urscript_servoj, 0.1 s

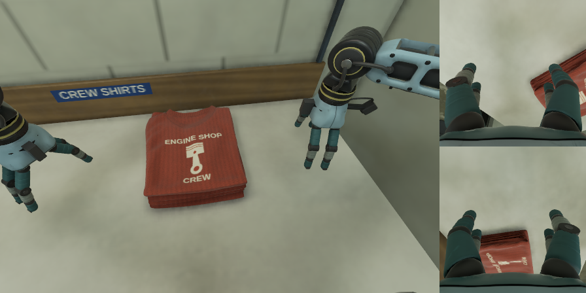R joints 118 65 -115 111 -80 86 56, 446 -284 190, 2 0 -100, -98 21 -2, 112, tips 19 -66 131, 19 66 131, -19 66 131, -19 -66 131. L joints 115 69 -111 114 -82 89 7, 433 295 190, 2 1 -100, 81 -59 1, 112, tips 18 66 131, 19 -66 131, -19 -66 131, -19 66 131. Torso joints 679. Base. Head -9 49. Camera 131 -12 576, 65 -10 -75, -15 -99 0
servoj([2.0612, 1.1327, -2.0022, 1.9415, -1.3899, 1.4976, 0.9723]) # right
rq_move(0) # right
set_thumb([0.019, -0.066, 0.131]) # right
set_index([0.019, 0.066, 0.131]) # right
set_middle([-0.019, 0.066, 0.131]) # right
set_ring([-0.019, -0.066, 0.131]) # right
servoj([2.0102, 1.2025, -1.9287, 1.9895, -1.4282, 1.5473, 0.1256]) # left
rq_move(0) # left
set_thumb([0.018, 0.066, 0.131]) # left
set_index([0.019, -0.066, 0.131]) # left
set_middle([-0.019, -0.066, 0.131]) # left
set_ring([-0.019, 0.066, 0.131]) # left
set_torso([0.679])
set_base([0.000, 0.000, 0.0000])
set_head([-0.1515, 0.8510])

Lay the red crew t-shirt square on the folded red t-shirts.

servoj([2.0596, 1.1379, -2.0056, 1.9045, -1.3899, 1.5153, 0.9566]) # right
set_middle([-0.019, 0.065, 0.131]) # right
servoj([2.0274, 1.2118, -1.9539, 1.9424, -1.4168, 1.5525, 0.2633]) # left
set_ring([-0.019, 0.065, 0.131]) # left
